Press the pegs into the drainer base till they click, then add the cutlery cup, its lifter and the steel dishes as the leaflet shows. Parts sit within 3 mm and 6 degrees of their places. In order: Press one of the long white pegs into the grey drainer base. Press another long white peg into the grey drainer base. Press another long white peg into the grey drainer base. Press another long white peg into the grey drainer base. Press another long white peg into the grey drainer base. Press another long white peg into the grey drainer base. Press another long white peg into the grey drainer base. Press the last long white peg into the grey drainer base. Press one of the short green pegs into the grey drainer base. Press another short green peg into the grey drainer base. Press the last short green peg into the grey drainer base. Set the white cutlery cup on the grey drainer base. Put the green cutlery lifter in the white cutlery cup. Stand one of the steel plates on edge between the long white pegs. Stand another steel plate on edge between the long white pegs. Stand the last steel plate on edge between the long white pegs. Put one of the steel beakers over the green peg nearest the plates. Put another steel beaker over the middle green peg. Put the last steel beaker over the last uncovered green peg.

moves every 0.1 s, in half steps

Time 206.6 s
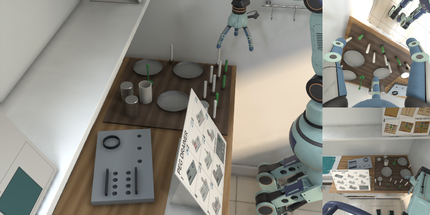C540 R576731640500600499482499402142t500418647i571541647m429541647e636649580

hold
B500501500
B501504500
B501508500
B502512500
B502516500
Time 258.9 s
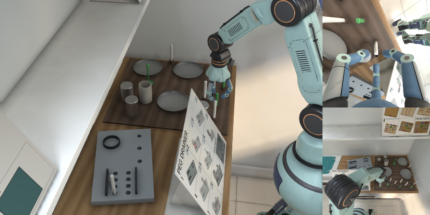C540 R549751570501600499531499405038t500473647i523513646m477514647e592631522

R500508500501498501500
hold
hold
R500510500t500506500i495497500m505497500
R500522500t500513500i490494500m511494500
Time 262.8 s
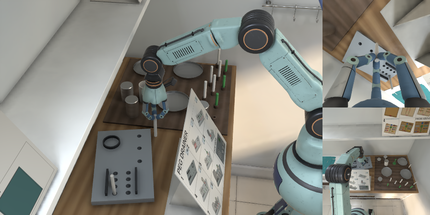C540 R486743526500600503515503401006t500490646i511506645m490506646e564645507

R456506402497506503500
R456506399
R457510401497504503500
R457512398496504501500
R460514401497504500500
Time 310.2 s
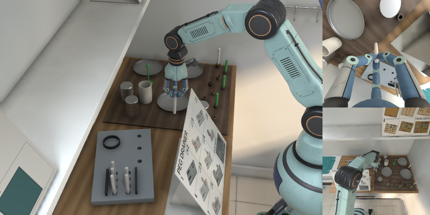C540 R505744562498600500505500400006t500490645i510505646m490506645e573642522

R443496411499492501500
R443498409499492501500
R444500410498490504500
R443500409498490504500
R443500409499490501500
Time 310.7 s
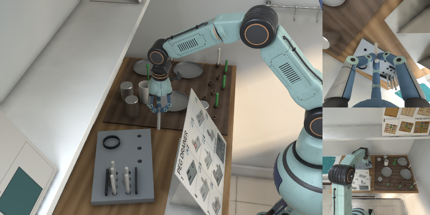C540 R490744537497600500513500401006t500490645i510505646m490506645e566644513

R443502409499490501500
R447506410500490503500
R447506407500490503500
R449510406499490501500
R449514406500490500500
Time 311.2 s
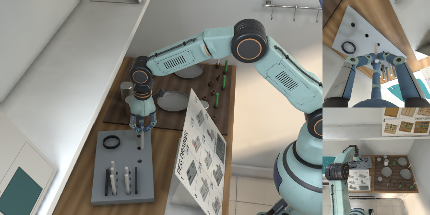C540 R475745511496600500523501403006t500490645i510505646m490506645e557651503

R451518409499490499500
R457520412500490497500
R462522421500492497500
R471522439499494496500
R483524461499494496500i481491487
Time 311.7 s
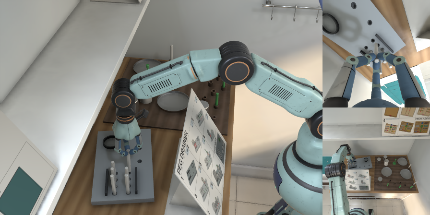C540 R464750489500600500531500405006t500490645i510505646m490506645e547664493

R492520483
R496512493
hold
Ri480491487
hold
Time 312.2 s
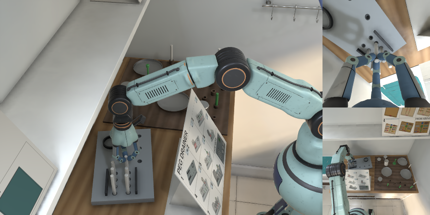C540 R462753487500600500532500405006t500490645i509506646m490506645e545666491

hold
R500508503
R500514503497500500500
R500516500
R500512500499500499500
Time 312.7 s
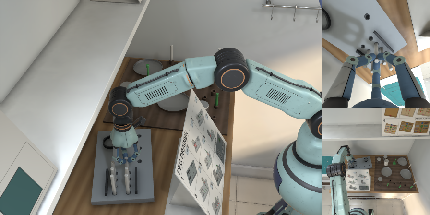C540 R462756487501600498532498405006t500490645i509506646m490506645e545667492

R500512500
R500510500
R500508500
hold
hold
R500512500
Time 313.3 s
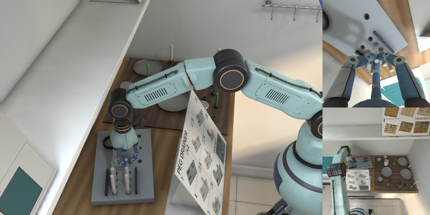C540 R462757487501600498532498405006t500490645i509506646m490506645e544668492

R500520500
R500522500
R500524500
R500528500t500514492i480490487m520490487
R500526500
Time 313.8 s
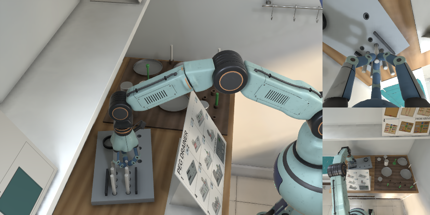C540 R462760487500600498532498405006t500491645i509506645m490506645e544669492

R501526499t500515491i479488485m521488486
Rt500516491i478487485m522487486
R500524500t500517490i477486483m523487484
Rt500518489i476486482m525486482
Rt500514492i481489487m519489488
R500518500t500505498i493496497m507496497
R500510500t500499500i501500500m499500500
